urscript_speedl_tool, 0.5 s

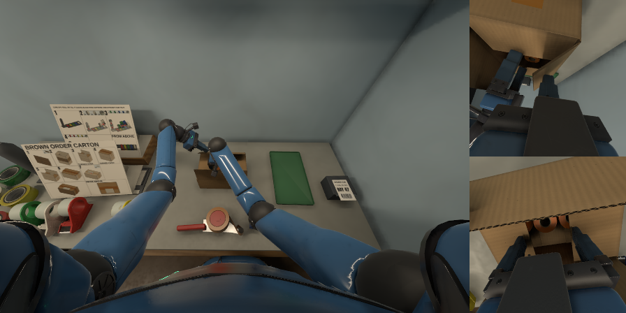R -72 703 471, 0 98 17, 100 0 -2, 94. L -154 644 551, 69 72 2, -2 -1 100, 0. Base. Head 0 52. Camera 814, 0 79 62, 100 0 0

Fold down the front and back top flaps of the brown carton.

speedl(in_tool([0.009, -0.017, -0.151, 0.17, 0.28, -0.22]), a=5) # right
rq_move(0) # right
speedl(in_tool([0.060, -0.031, 0.060, 0.00, 0.00, 0.00]), a=5) # left
rq_move(254) # left
set_base([0.000, 0.000, 0.000])
set_head([0.00, 0.00])
